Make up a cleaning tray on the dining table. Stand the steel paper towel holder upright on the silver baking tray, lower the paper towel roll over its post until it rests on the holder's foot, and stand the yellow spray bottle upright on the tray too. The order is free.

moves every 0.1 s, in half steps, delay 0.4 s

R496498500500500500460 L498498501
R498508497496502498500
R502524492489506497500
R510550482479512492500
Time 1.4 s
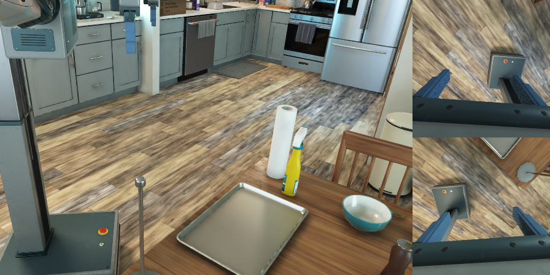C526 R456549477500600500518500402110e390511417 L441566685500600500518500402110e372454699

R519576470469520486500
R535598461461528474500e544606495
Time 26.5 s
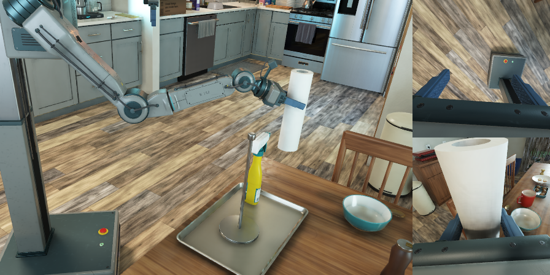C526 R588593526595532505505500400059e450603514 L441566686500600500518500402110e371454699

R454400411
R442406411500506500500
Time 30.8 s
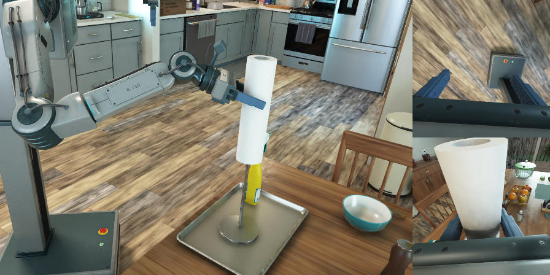C526 R543580461595531494494500400059e408590438 L441566685500600500518500402110e371454699

R496642500
R497636502
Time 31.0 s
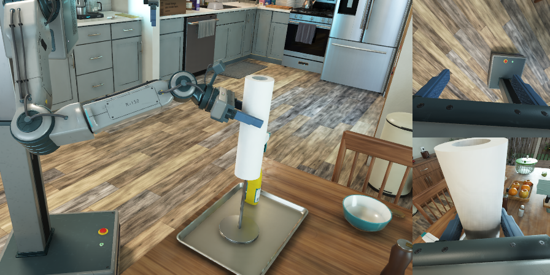C526 R543592461595531494494500400059e405596442 L441566685500600500518500402110e371454699

R497628502
R497604502
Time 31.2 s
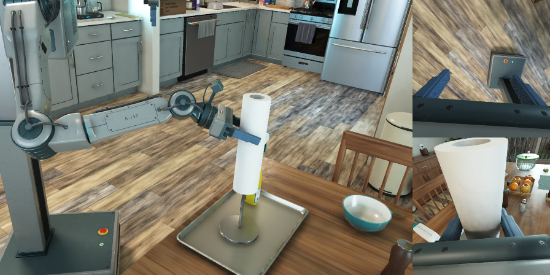C526 R543604461595531494494500400059e403602446 L441566685500600500518500402110e371454699

R497578502
R496552500
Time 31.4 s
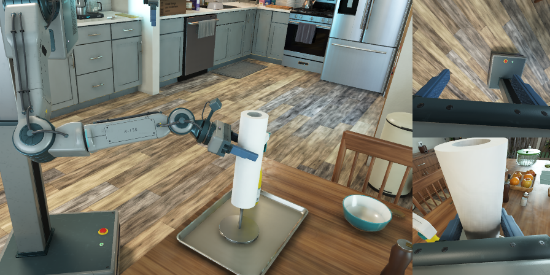C526 R543616461595531494494500400059e401607450 L441566685500600500518500402110e371454699

R496534500500500500540
R496518500
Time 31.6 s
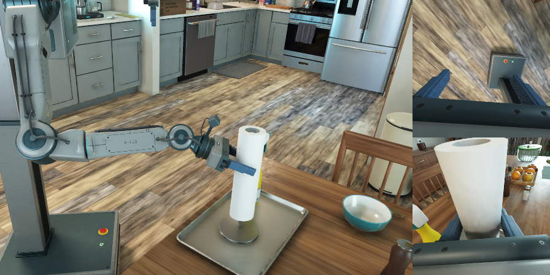C526 R543626461595531494494500400059e400611455 L441566685500600500518500402110e371454699

hold
R498500501
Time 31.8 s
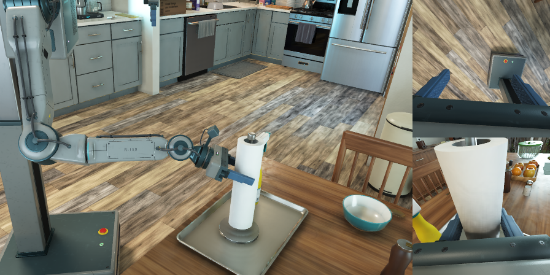C526 R543632461595531494494500400059e400613457 L441566685500600500518500402110e371454699

hold
hold
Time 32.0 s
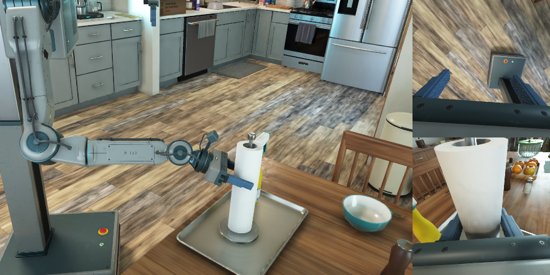C526 R542634461595531494494500400059e400613458 L441566685500600500518500402110e371454699

hold
hold
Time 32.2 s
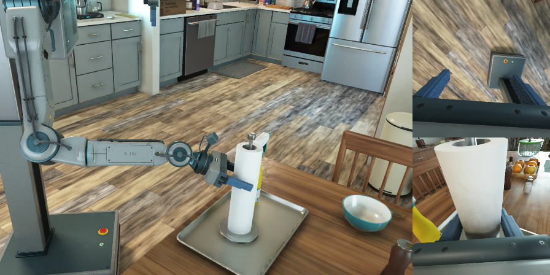C526 R542634461595531494494500400082e400613458 L441566685500600500518500402110e371454699

hold
hold
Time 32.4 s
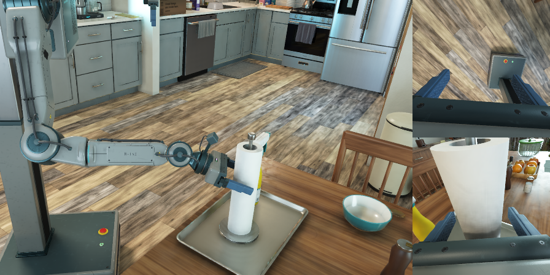C526 R542635461595531494494500400099e400613458 L441566685500600500518500402110e371454699

R484490500500500500510
R466484502
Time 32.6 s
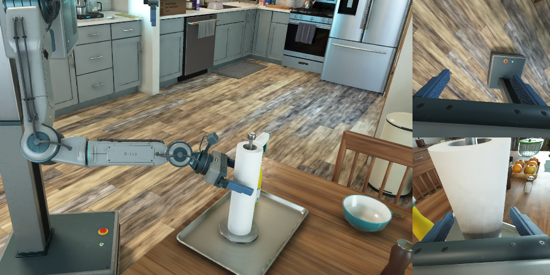C526 R542635461595531494494500400099e400613458 L441566685500600500518500402110e371454699

R446474504
R430466504
R417454505
R405444505
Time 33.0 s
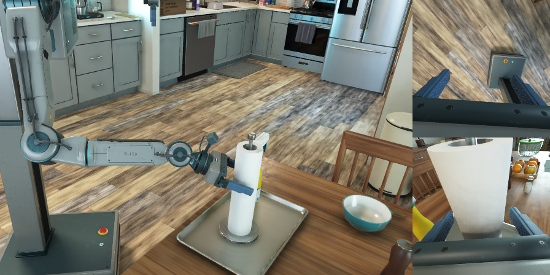C526 R541634461595531494494500400107e398613457 L442566685500600500518500402110e372454699

R402438507
R406436507
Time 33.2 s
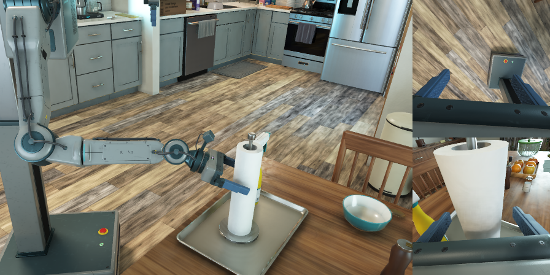C526 R536631461595531494494500400109e393611453 L441566685500600500518500402110e371454699

R422446507
R443458506
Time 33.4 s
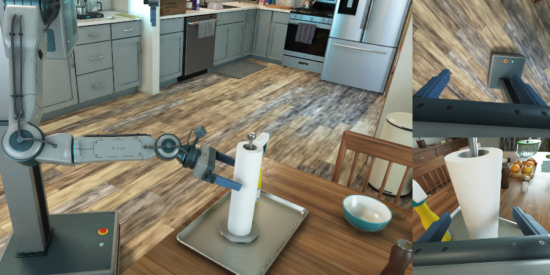C526 R528627462595532494494500400109e387606446 L441566685500600500518500402110e371454699

R465474504
hold
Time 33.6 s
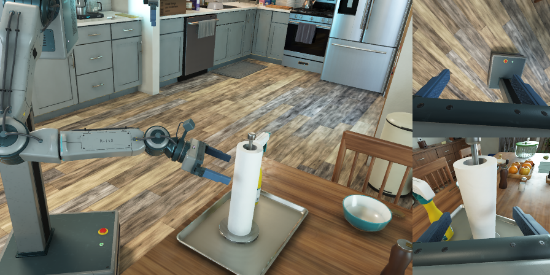C526 R520622462595532494494500400109e382598438 L441566685500600500518500402110e372454699

hold
hold
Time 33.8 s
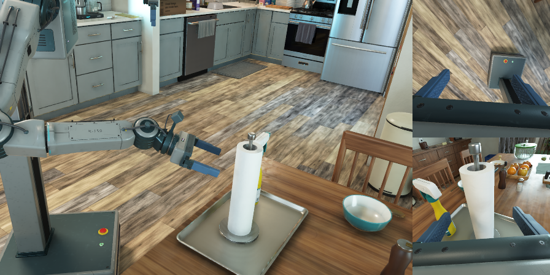C526 R516619462595532494494500400109e379590432 L441566685500600500518500402110e372454698

hold
hold
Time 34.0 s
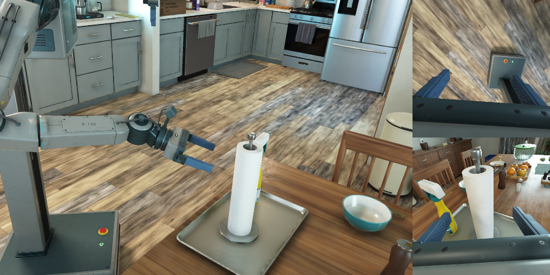C526 R513617463595532494494500400109e379587430 L441566685500600500518500402110e372454698

hold
hold
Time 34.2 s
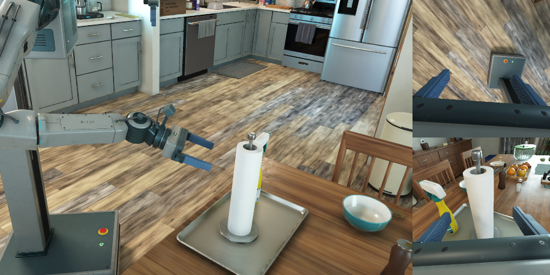C526 R513617463595532494494500400109e379587429 L441566685500600500518500402110e372454698

hold
hold
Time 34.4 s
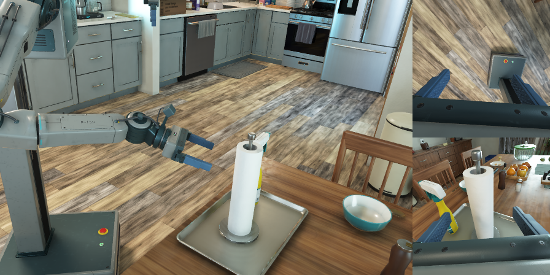C526 R513617463595532494494500400109e379587429 L441566685500600500518500402110e372454698

hold
hold
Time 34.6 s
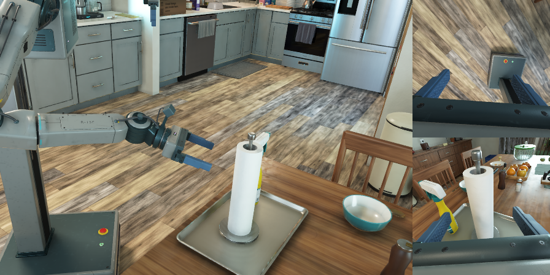C526 R513617463595531494494500400109e379587429 L441566685500600500518500402110e372454698

hold
hold
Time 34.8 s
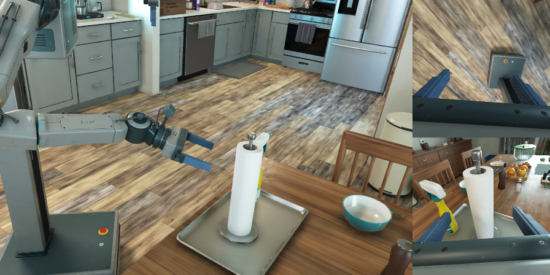C526 R513617463595532494494500400109e379587429 L441566685500600500518500402110e372454698

hold
hold
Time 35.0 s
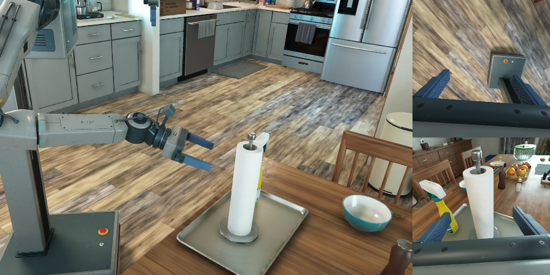C526 R513617463595532494494500400109e379587429 L441566685500600500518500402110e372454698

done
